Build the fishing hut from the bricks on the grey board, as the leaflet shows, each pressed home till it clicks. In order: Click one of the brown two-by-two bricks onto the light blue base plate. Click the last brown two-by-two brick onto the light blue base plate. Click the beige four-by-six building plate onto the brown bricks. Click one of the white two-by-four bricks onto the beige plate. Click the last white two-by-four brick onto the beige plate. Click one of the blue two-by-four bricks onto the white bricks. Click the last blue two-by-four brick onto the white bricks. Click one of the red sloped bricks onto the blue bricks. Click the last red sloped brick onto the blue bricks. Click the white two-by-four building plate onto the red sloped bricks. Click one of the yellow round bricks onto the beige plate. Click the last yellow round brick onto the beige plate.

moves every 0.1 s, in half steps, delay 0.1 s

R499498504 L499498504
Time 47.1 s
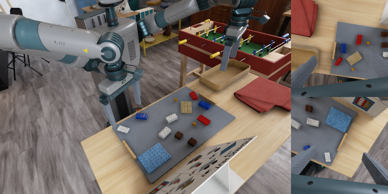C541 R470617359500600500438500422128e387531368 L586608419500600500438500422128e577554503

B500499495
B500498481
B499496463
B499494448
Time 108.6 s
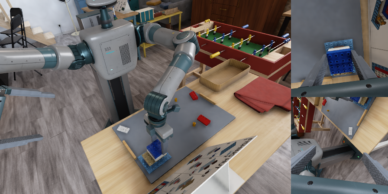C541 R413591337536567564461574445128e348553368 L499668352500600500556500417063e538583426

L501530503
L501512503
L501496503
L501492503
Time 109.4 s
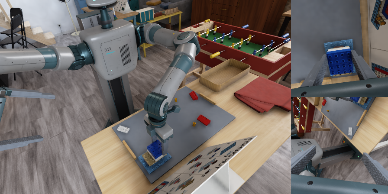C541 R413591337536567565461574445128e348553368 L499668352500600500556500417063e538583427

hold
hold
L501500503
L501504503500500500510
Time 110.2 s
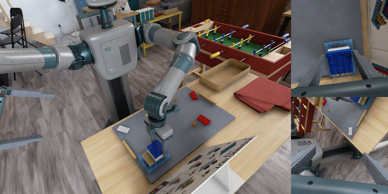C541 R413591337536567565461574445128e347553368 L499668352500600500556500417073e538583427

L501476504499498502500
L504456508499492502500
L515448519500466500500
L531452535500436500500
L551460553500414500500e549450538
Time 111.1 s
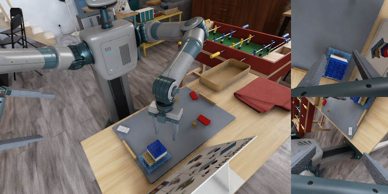C541 R413591337536567565461574445128e348553368 L509658363500600499591499459073e550571436

L602486630502404501500e595450607
L600492636501408503500e590452614
L599496639502410501500e585458618
L596502643502414501500e579466623
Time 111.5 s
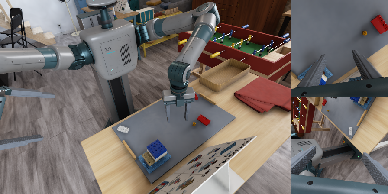C541 R413591337536567565461574445128e348553368 L525656382500600499599500512073e565562454

L593506646502414501500
L589510647502414501500
L584514647502412501503
L579518650502410501500e573528642
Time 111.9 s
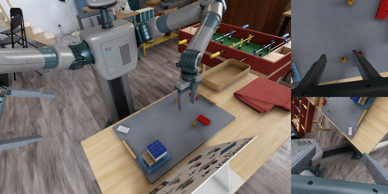C541 R413591337536567565461574445128e348553368 L540657405500600499582500557073e578556475

L575526649502406501500e574552646
L568532645502404501500e572576648
L561540634502402501500e558580639
L552546616503400499500e543576618
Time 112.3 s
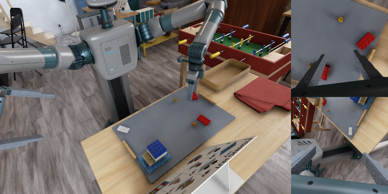C541 R413591337536567565461574445128e348553368 L552660429500600499543501590076e590562500

L541552598503404499503e533582598
L528554571503428499500e523570568
L518554550502456501500
L511538526500480500500
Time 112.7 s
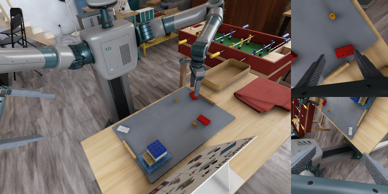C541 R413591337536567565461574445128e348553368 L559668446500600500492500600079e596575518

L504520514
hold
hold
hold
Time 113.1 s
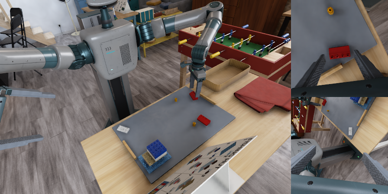C541 R413591337536567565461574445128e348553368 L561673449500600500483500599079e597579521

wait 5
L498500499
hold
hold
hold
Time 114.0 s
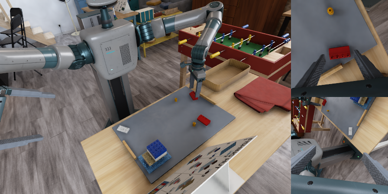C541 R413591337536567565461574445128e348553368 L560673449500600500483500599079e597579521

hold
L499510504
L499524504
L499538504
L499542502
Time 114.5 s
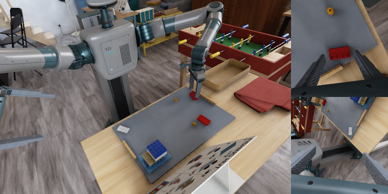C541 R413591337536567565461574445128e348553368 L560675449500600500483500599079e597580521

L499534502
L501522503
hold
hold
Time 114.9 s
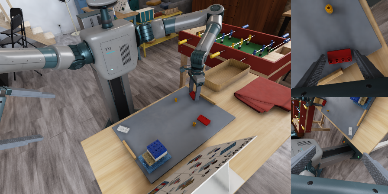C541 R413591337536567565461574445128e348553368 L560681449500600500483500599079e597583519

L499500502
L499500502500500500472
hold
hold
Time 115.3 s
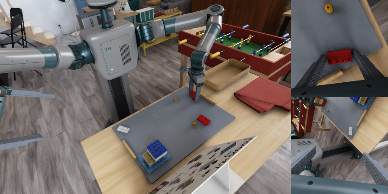C541 R413591337536567565461574445128e348553368 L560681449500600500483500599074e598583519

L499498502
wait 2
L497480497500512500500
L491462489500528500500e495474484
L480448471500556500500e491464462
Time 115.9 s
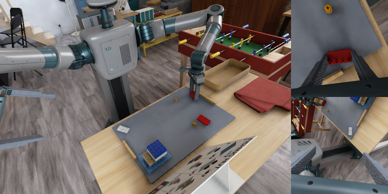C541 R413591337536567565461574445128e348553368 L560680449500600500486500599063e597583519

L465444450500578500500e488458438
L450446424500594500500e481462404
L436450403500600500500e474462381
L423454384500602500500e464468359
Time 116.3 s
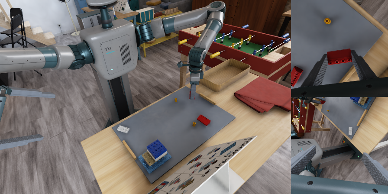C541 R413591337536567564461574445128e348553368 L555672440500600501528499596063e596577511

L414458371498602499500e451472347
L406464362497598501500e441480344
L403468359497596501500e433486345
L403472359497592501500
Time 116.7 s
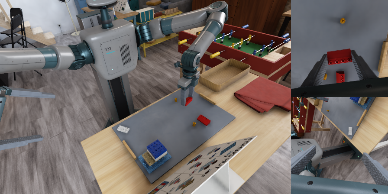C541 R413591337536567565461574445128e348553368 L541665419501600501575499566063e589571487

L404476357497590501500
L404478357497590501500
L404482355497590501500
L404484355497592501500
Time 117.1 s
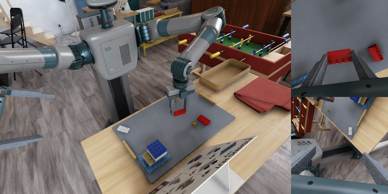C541 R413591337536567565461574445128e348553368 L526661395500600501598500520063e577571463

L404486357497596501500
L408490363498598499500e384532387
L413494368496602499500e381534396
L423496382496604501500e386536408
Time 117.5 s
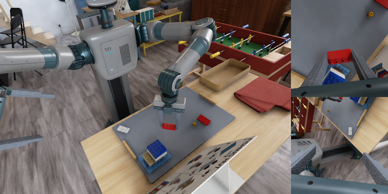C541 R413591337536567564461574445128e347553368 L511660371500600501594501467063e560576443

L434502400497600501500
L452508425497582501500
L468514448498560499500
L484512472496536499500
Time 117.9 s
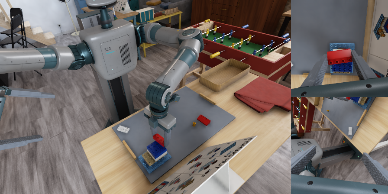C541 R413591337536567565461574445128e347553368 L500660355499600501565501424063e543581430

L493506487
hold
hold
hold
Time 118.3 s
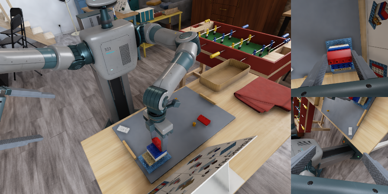C541 R413591337536567565461574445128e347553368 L499662352500600500556500417063e540583427

hold
L501502503
L501504503500502500500
L503508503
L501508503
L501514503
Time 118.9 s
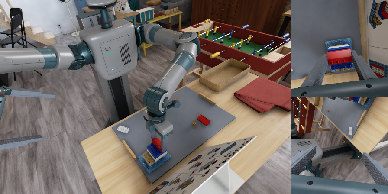C541 R413591337536567565461574445128e347553368 L499662352500600500556500417063e540584427

L501520503
L501530503
L501538503
L501536503
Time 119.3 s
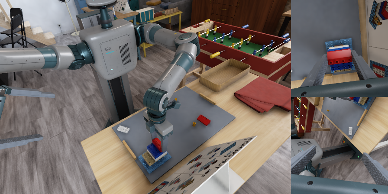C541 R413590337536567564461574445128e348553368 L499663352500600500556500417063e539585427

L501530503
L501514503
L501498503
L501494503
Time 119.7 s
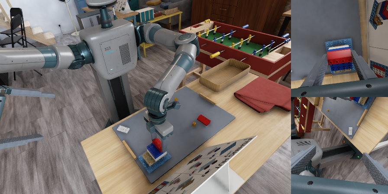C541 R413591337536567564461574445128e348553368 L499664352500600500556500417063e539586427

hold
hold
hold
L499494504
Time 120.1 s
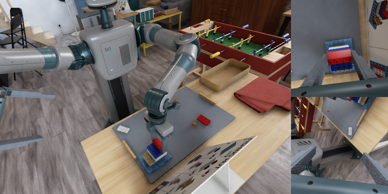C541 R413591337536567565461574445128e348553368 L499664352500600500555500417063e540585427

hold
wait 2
L501496504
hold
hold
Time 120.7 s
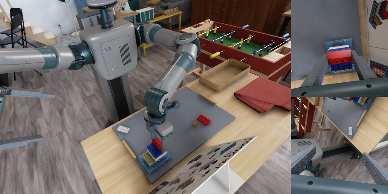C541 R413591337536567565461574445128e347553368 L499663352500600500555500417063e540585427

L501496503
hold
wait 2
L501500504
L501504504500500500510
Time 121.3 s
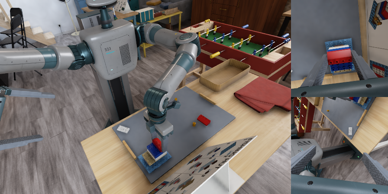C541 R413591337536567565461574445128e347553368 L499663352500600500555500417063e540585427

hold
hold
hold
L499494502
L499474502
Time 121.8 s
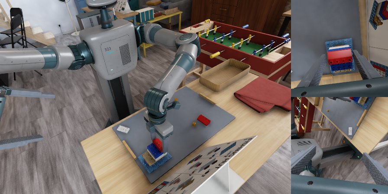C541 R413591337536567565461574445128e347553368 L499664352500600500555500417073e540585427

L506448506
L534430527500498500500
L570426551
L606444577500496500500
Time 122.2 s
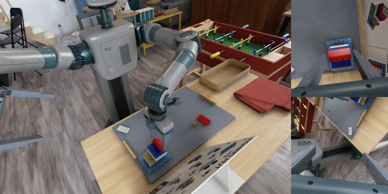C541 R413591337536567565461574445128e347553368 L500658353500600500556500417073e541581428

L629464592
L640484602500496500500
L644498603502496501503e616492605
L643512605502496501500
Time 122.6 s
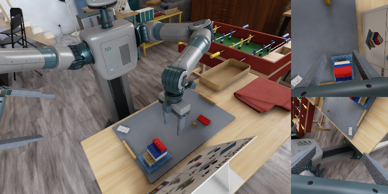C541 R413591337536567565461574445128e348553368 L519651366500600499557499418073e559576442

L643522605502496501500
L642536602502496501500
L637550599502496501500
L625572591502496501500
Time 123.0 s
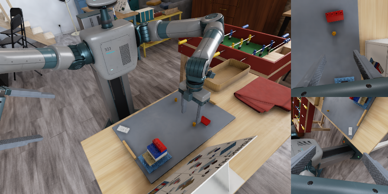C541 R413591337536567565461574445128e347553368 L542654383500600499559499419076e577577461

L606588579502496501503e555550580
L575588557e536548553
L544578534e519540527
L520552517
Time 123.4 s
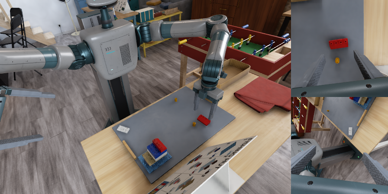C541 R413591337536567565461574445128e347553368 L560666396499600500561500421079e587584475

hold
hold
hold
hold
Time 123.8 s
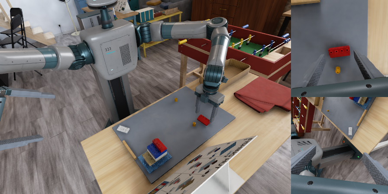C541 R413591337536567565461574445128e348553368 L562673397499600500561501421079e588588477

hold
hold
L501510503
L501524503
L501538503
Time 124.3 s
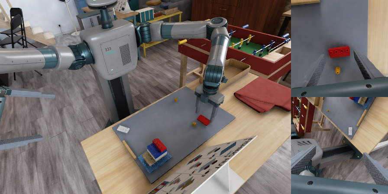C541 R413591337536567565461574445128e348553368 L562674397500600500561500421079e588588477

L501542503
L499534502
L499522502498500499500
hold
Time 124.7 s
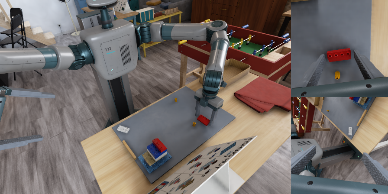C541 R413591337536567565461574445128e348553368 L562680397500600500561501421079e588591476

hold
hold
L501500503500500500472
hold
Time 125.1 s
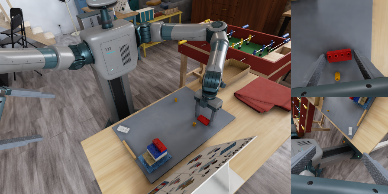C541 R413591337536567565461574445128e348553368 L562681397500600500561500421079e588592476

hold
L499498502
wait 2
L499474502
L497448501
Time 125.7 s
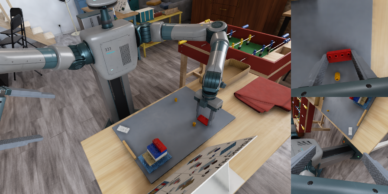C541 R413591337536567565461574445128e348553368 L562681397500600500561500421063e588592476

L491410495
L480384490
L463366476500502500500e477428474
L446362465
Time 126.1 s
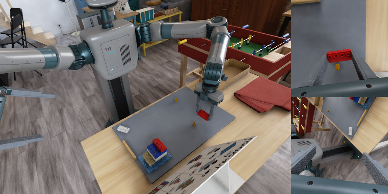C541 R413591337536567565461574445128e348553368 L561667396500600500561500421063e588587476

L425368452
L411380443500502500500
L397396433
L389410426500504500500
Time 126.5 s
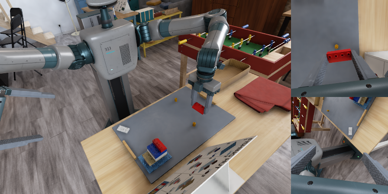C541 R413591337536567565461574445128e347553368 L549647388500600500560500420063e582575469

L381424419e407460400
L375438417e397464399
L372450414500502500500
L370460414498502499500
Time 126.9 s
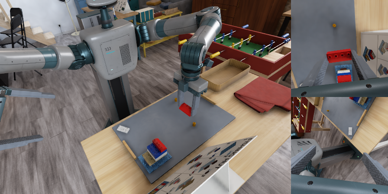C541 R413591337536567565461574445128e347553368 L530635374500600500559500419063e568567453

L368472413498504499500
L366480411
L366494411497504501500
L372512414497504501500
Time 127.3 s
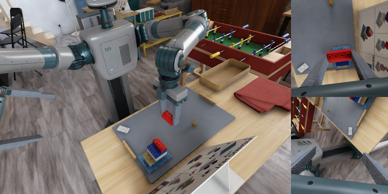C541 R413591337536567565461574445128e348553368 L509630359500600501557501418063e549565438

L399556433
L433598458
L469628480
L489638495
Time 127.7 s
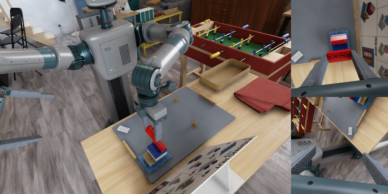C541 R413591337536567565461574445128e348553368 L493640348500600501556500417063e530571426

L498622499
L499598504
L499560504
hold
